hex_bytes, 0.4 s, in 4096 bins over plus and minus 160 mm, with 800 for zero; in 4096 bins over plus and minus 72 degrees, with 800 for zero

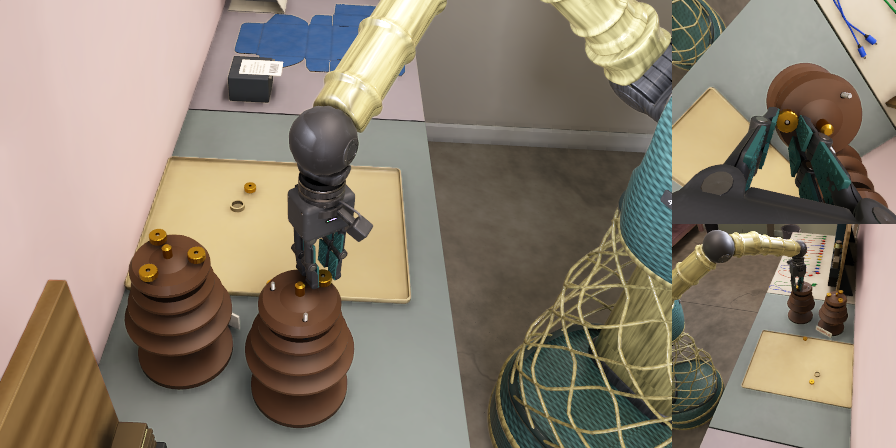R 7 700 647, 0 100 0, -85 0 -52, 25. Base. Camera 1765, 3 69 73, 100 -5 0

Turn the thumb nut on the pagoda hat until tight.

8117D57E68067FA958DC8800800800
